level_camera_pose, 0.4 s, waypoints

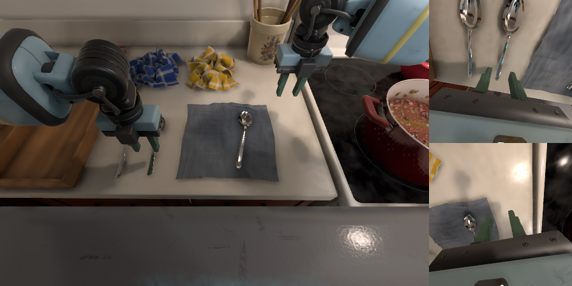R 203 355 399, 0 100 -1, 100 0 1, 35. L -167 385 238, 0 100 0, 100 0 -1, 37. Base. Head 0 57. Camera 1361, 0 84 54, 100 0 0
R551589350500600499600500501035 L458596309500600500600500499037 B500500500 E500500

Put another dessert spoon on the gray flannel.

L459609310500600500600500499037
